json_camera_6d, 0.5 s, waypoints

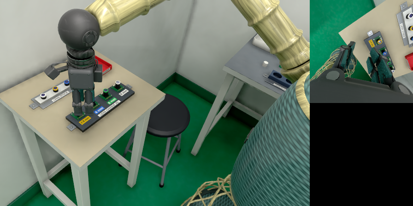R -198 0 709, -15 69 71, -11 -72 68, 44. Base. Camera 1480, 15 -69 -71
{"arm": {"position": [-0.198, 0.000, 0.709], "rotation": [-0.983, -0.027, -0.180, -0.106, -0.722, 0.684], "gripper": 0.044}, "base": [0.000, 0.000, 0.000]}

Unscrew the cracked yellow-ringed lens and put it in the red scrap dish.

{"arm": {"position": [-0.239, -0.031, 0.762], "rotation": [-0.803, -0.505, 0.316, 0.576, -0.522, 0.629], "gripper": 0.044}, "base": [0.000, 0.000, 0.000]}
